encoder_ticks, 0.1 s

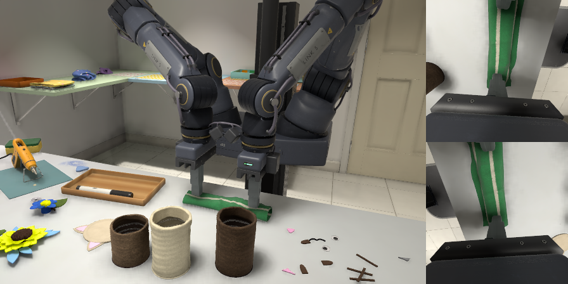R joints 1 57 32 95 -57 58 -26, 468 -30 771, 0 0 -100, 100 -2 0, 0. L joints -7 47 9 100 -38 45 -48, 468 104 771, 0 0 -100, -100 2 0, 0. Torso joints 437. Base. Camera 1059 250 1105, -88 -36 -32, -38 92 1
2054,2698,2417,3129,1397,2710,1753,0,1973,2578,2146,3189,1617,2557,1496,0,437,0,0,2048

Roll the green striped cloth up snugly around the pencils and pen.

2054,2710,2408,3128,1388,2697,1757,0,1974,2591,2140,3187,1611,2545,1500,0,437,0,0,2048
